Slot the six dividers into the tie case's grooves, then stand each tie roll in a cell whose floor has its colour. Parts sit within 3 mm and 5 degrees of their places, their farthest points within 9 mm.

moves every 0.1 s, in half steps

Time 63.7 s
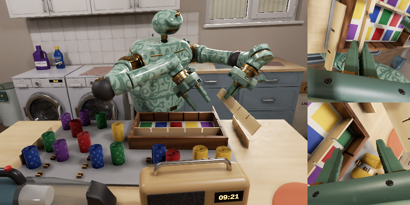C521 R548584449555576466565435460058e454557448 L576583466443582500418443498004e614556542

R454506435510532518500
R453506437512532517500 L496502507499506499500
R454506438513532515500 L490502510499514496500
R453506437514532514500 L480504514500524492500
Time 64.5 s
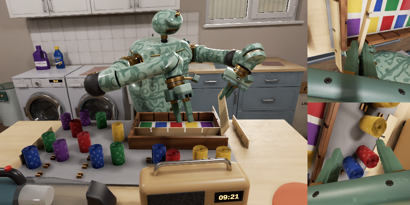C521 R527587419520593468547462420058e448552449 L571584467455588514415453524004e606553536

R455504440516530510500 L468504519493540487500
R454504441517530508500 L465502519491540489500
R457504444518532507500 L465502519491542489500
R457502441517532505500 L463502517490544487500
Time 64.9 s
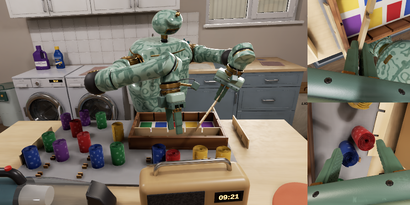C521 R517587405508597478529477407058e448550449 L566585468467592521421461547004e600551532

R457504441517530505500 L465502516490542487500
R457504444518530504500 L465502516489542489500
R458502445520532503500 L466500515487542490500
R461514451517528503500 L466500515489542492500
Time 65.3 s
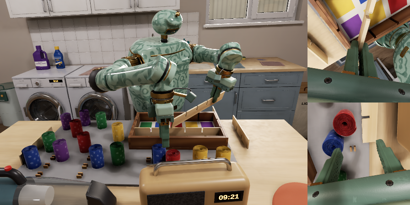C521 R507588391501600492506492401058e454547448 L561586468480596522434471569004e595550530

R467534459514524500500 L466500515489542492500
R478556473510518501500 L468502513486542492500e435490475
R491566492 L469502512486540495500e440492481
R499570504 L470500510486538495500e439492479
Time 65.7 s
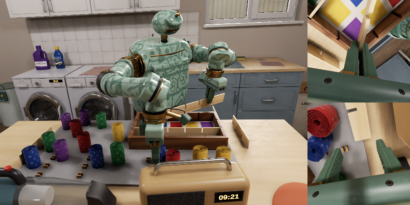C521 R502599383500600501493501400058e460551447 L557587468491598518454480587004e593550529

R499570510 L468500510486538495500e440496481
R499564510 L469500509486538495500e442502479
R503554508 L470502507486538497500e445502479
R503536508 L473502507487536499500e447502482
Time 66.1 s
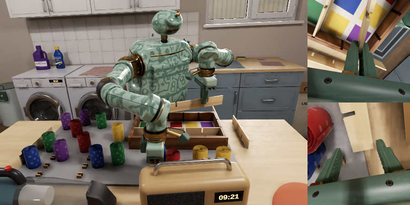C521 R501613383500600500493500400058e459558447 L551588468498599511478489597004e592550528

L475502506486536500500e449506481
L476512505486534500500e449524481
L479526504489530500500
L484540504492520500500
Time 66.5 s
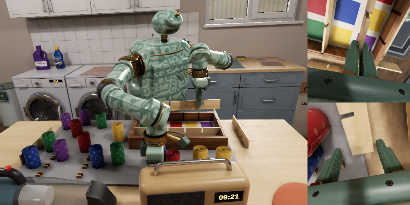C521 R501615383500600500493500400058e459559447 L546591468501600502503498600004e591555528

L493544504494510500500
L499534504
L501516504
hold
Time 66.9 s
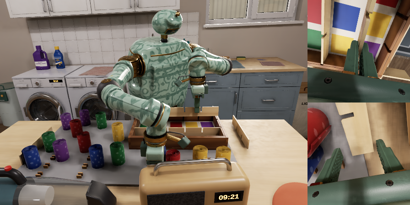C521 R501615383500600500493500400058e459559447 L545598467501600500508500600004e591561528

hold
L501498507
hold
R503498511
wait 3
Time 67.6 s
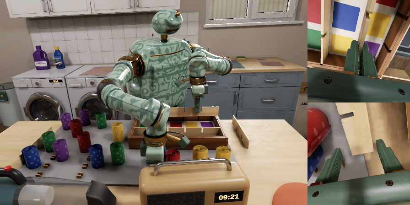C521 R501615383500600500493500400058e459559447 L545598467501600500508500600004e591561528

L500506506
L500512506500500500500
L500516506500500497500
L500514506
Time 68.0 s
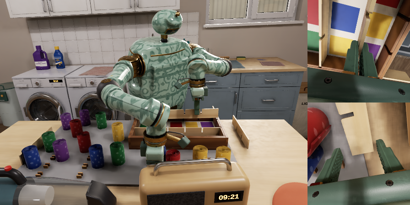C521 R501615383500600500493500400058e459559447 L545601467502600500508500600004e591562528

R503498511 L497508506
L496504507
L497504506500500503500
L500508506499500504500
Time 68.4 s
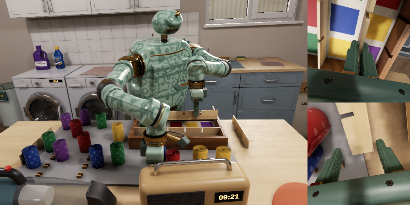C521 R501615383500600500493500400058e459559447 L544603468501600501508499600004e590563528

L503512506499500504500
L503512506499500504500
hold
hold
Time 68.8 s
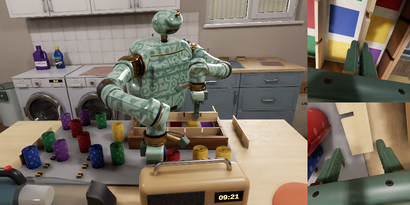C521 R501615383500600500493500400058e459559447 L545605468499600500508500600004e591566529

hold
hold
R504512510 L501514504
R504524507 L501528504
R504526507500498497500 L500534506
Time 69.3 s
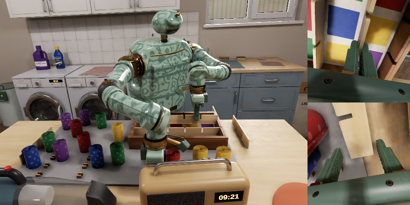C521 R501618383500600500493500400058e460560447 L545609467499600500508500600004e591568529

R504520510 L500532506
R504514513 L500526506
R506508514 L501518507
L503508506
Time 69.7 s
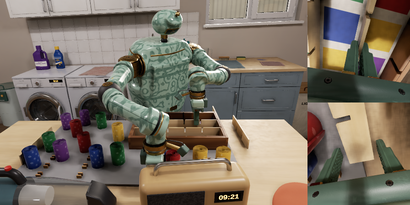C521 R501622382501600500492500400058e460562447 L545614468499600500508500600004e590572530

hold
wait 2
R507498513500498500476 L500500506500500500522
hold
hold
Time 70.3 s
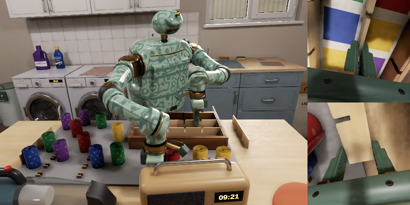C521 R501621382501600500492500400043e460562447 L545614467499600500508500600004e590572530

R504498513
hold
hold
hold
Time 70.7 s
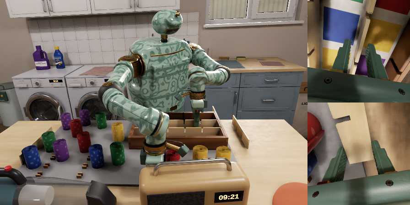C521 R501621382501600500492500400043e460562447 L545614468499600501508500600026e590572530

hold
hold
hold
R506482514 L501484504
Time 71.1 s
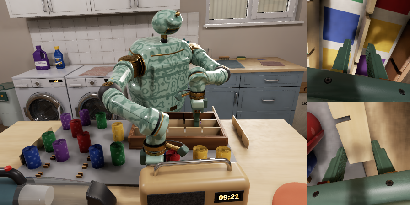C521 R501621382501600500492500400043e460562447 L545614467499600501508500600026e590572530

R506454514 L501454504
R507424515 L501426507499496501500
R509402517 L503408511501492501500
R510396521497494500500 L506420514506484500500
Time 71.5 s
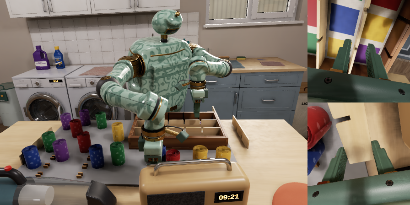C521 R500607382501600500492500400043e459555447 L545600468499600501505499600026e592561529

R512396522494492500500 L507450515507476501500
R517422528490484502500 L507474518507474501500
R526458536484474502500 L509482520508472500500
R526488542482470499500 L507484518510472501500
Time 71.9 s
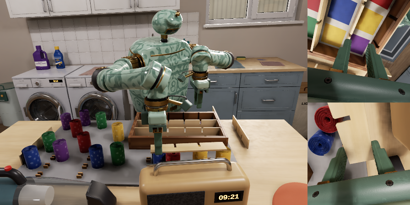C521 R504590387500600492504492400043e455547448 L547592470498600508485492599026e593552529

R526498542480468497500 L507486518509472503500
R526500539479470496500 L506486520509474503500e459488485
R530500541480470495500 L504486521510472504500
R529500542482468493500 L504488521510472504500
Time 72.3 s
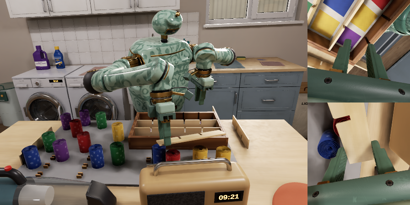C521 R510590395507597476526476407043e446550450 L548589473493599515464484592026e595548530

R529498542482468493500 L504488521509474503500
R530500543482470493500 L504486521507474504500
R533498543482470490500 L506486520509474506500
R532498545483468489500 L506488520509474506500
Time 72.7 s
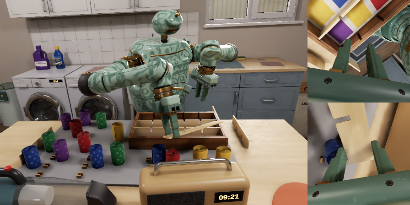C521 R516590403519592465545460420043e440553452 L550585476487597519446477581026e598544532

R532498545484468487500 L504488518507472507500
R532498545484468487500 L504488518507472507500
R533498546484468487500 L506488517507472507500
R533498546486470486500 L506488517507472507500
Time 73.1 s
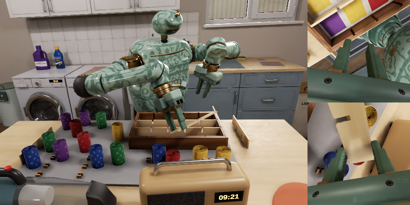C521 R523589412537584461558446439043e435555454 L551582478478595521431469565026e602542534

R533498546487468485500 L506488517506472508500
R534498548487468485500 L506486517506472508500
R536498549488468483500 L506486517506472508500
R535498551491468483500 L506488514504472510500
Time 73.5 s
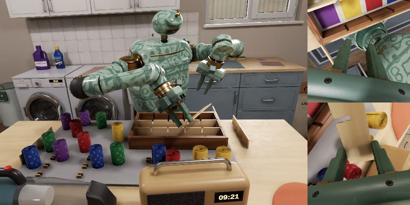C521 R530588422556575463562433459043e430557457 L552579480468593519421462548026e607541538

R533498552491468483500 L507488513504470510500
R535498553490468482500 L507486513504470510500
R535498553493468482500 L506486514504472510500
R535498556496466482500 L506486514503472511500
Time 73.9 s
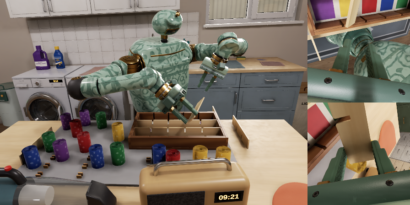C521 R537587432573563474560422479043e426559459 L553575482457589514415455528026e613540543

R535500556496468482500 L507488513503472511500
R532500551497472483500 L503496511502476510500
R523500539498478487500 L494508511500484506500
R514502528499486493500 L489518509500492503500
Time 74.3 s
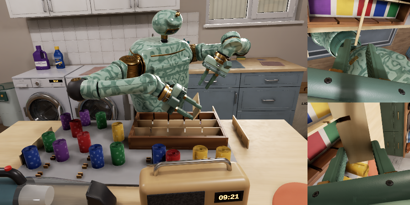C521 R542586441584552488552415493043e425560460 L554574483450586507415449512026e619542548

L487522507
R506502511 L487524507
R504502510501500501500 L487526507500500500500
L492520506
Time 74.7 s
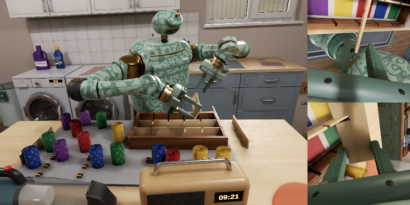C521 R543586442585551490551414494043e425560460 L551579484449586506415449511026e619545547

hold
L500502506
hold
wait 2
L490516499497498503500
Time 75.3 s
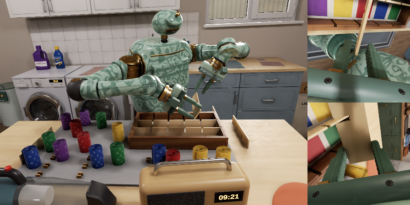C521 R543586442585551490551414494043e425560460 L550580484449586506415449511026e619545547

L479532496497498506500
L476536499
L479532504
L487520507
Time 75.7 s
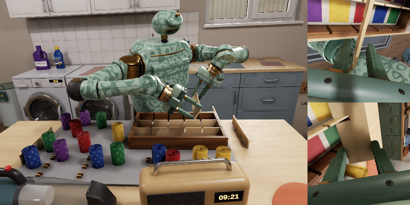C521 R543587442585551490551414494043e425560460 L545586483447585505416447510026e618550545

hold
L501502504
hold
L501502504500500500474
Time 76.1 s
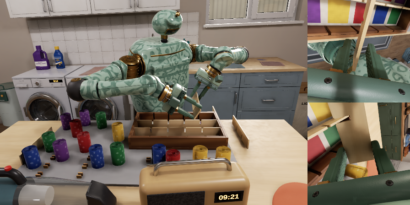C521 R543586442585551490551414494043e425560460 L545587483447585505416447510025e617551545

hold
L503502506
hold
hold
hold
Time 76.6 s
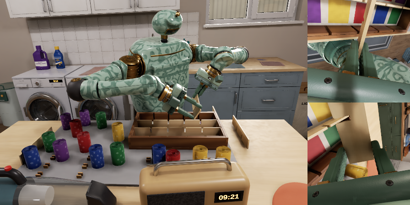C521 R543587442585551490551414494043e425560460 L545587483447585505416447511004e617551545

R504502510500500500517
hold
hold
hold
hold
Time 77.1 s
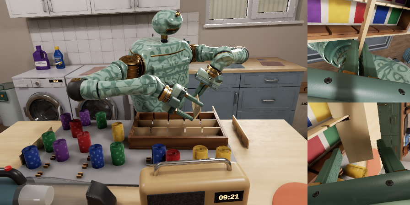C521 R543586442585551490550414494060e425560460 L545587483447585505416447510004e618551545

hold
R492496511
R469484515500498503500
R449482515502498513500
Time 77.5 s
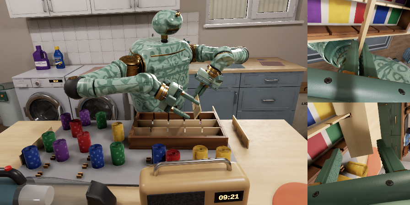C521 R537584442585552490552415494060e422559462 L545587483447585505416447510004e618551545

R438492512503498525500
R438502509505498532500 L497502503499500496500
R438506506503500537500 L492504500498498487500
R438508506505500538500 L483506500498498479500
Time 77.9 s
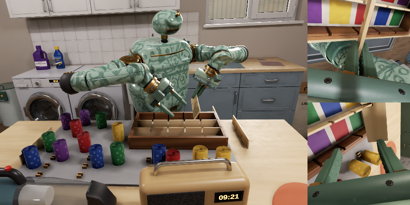C521 R523584442570571491570429492060e416555467 L544588482453588505413452510004e616549544

R436506508505498538500 L476508499498498470500
R436506508505498538500 L473506496498498467500
R438506506505498538500 L473506496498498467500
R438504506505498538500 L475506497498498467500
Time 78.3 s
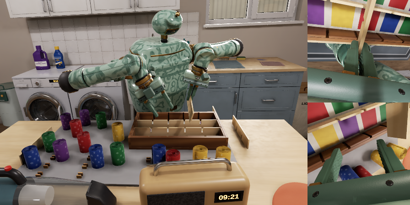C521 R509585443548587494587451492060e416553468 L538589481475597504404475509004e606539538

R438502506505498538500 L476504499498498467500
R438502506503500540500 L477512497498498470500
R438502506503500540500 L479530499498498473500
R438502506505498538500 L486540500500498480500
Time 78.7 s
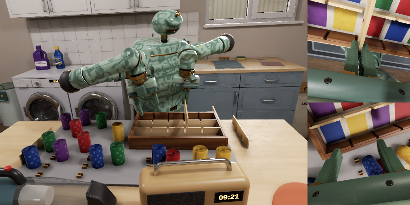C521 R495586443522597497597478492060e417553466 L533594479497600503400497508004e593532532

R439500508503498537500 L494542503498500490500
R448500508502500533500 L499532504
R463500506503500525500
R479500504502500516500
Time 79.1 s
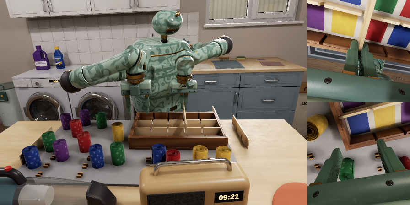C521 R484586443502600499600498492060e418553466 L532598479499600502400499508004e590535530

R492500506
L503502506
L503502506
hold
